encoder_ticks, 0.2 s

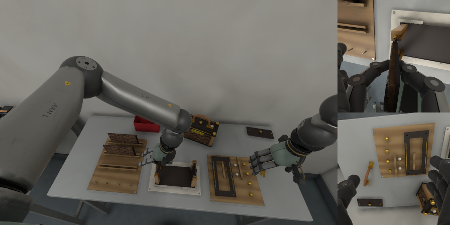R joints 117 69 -130 127 -72 -2 55, 393 -347 269, 1 1 -100, 0 100 1, 108, tips 0 -64 145, 23 62 147, 0 62 147, -23 62 147. L joints 91 5 -122 99 -73 -3 -86, 423 76 157, -1 25 -97, 0 -97 -25, 1, tips 0 10 144, 23 -77 145, 0 -9 146, -23 -84 143. Torso joints 930. Base. Camera 134 5 829, 66 6 -75, 9 -100 0
3377,2830,563,3497,1233,2026,2673,108,0,-64,145,23,62,147,0,62,147,-23,62,147,3079,2107,663,3179,1219,2014,1071,1,0,10,144,23,-77,145,0,-9,146,-23,-84,143,930,0,0,2048

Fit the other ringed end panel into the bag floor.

3377,2829,563,3497,1233,2026,2674,108,0,-64,145,23,62,147,0,62,147,-23,62,147,3079,2140,668,3202,1246,1999,1057,0,0,-14,130,23,-77,145,0,32,116,-23,-89,140,930,0,0,2048
